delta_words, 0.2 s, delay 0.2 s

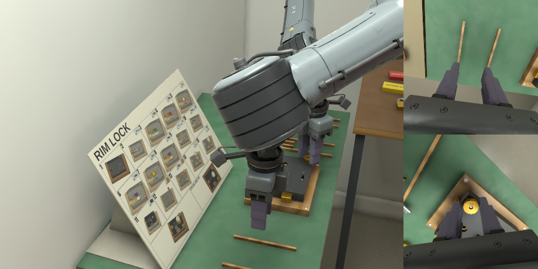R 260 759 1146, 0 100 0, 53 0 -85, 32. L 107 696 836, 0 100 0, 31 0 95, 40. Base. Camera 826, -1 52 86, 100 2 0

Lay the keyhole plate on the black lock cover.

R left 22 up 22 away 66 ccw 6 open 28 L left 1 B500500500
